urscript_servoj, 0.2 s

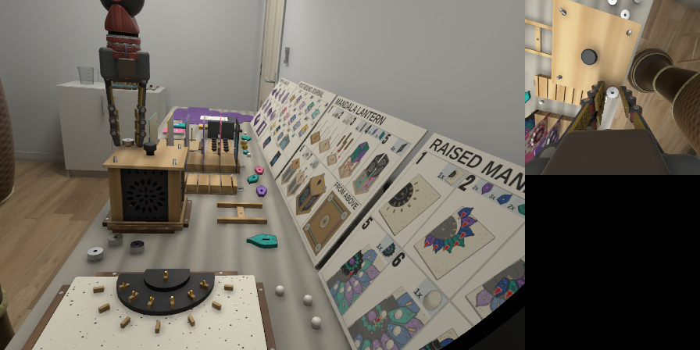R joints -21 12 43 106 0 19 72, 437 154 161, 0 0 -100, -78 -62 0, 31. Torso joints 413. Base. Camera 868 -489 359, -18 92 -34, 97 22 9
servoj([-0.3604, 0.2107, 0.7498, 1.8430, 0.0037, 0.3374, 1.2590])
rq_move(195)
set_torso([0.413])
set_base([0.000, 0.000, 0.0000])

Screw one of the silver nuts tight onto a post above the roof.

servoj([-0.3586, 0.2041, 0.7547, 1.8468, 0.0038, 0.3285, 0.7685])
set_base([0.000, 0.000, -0.0001])
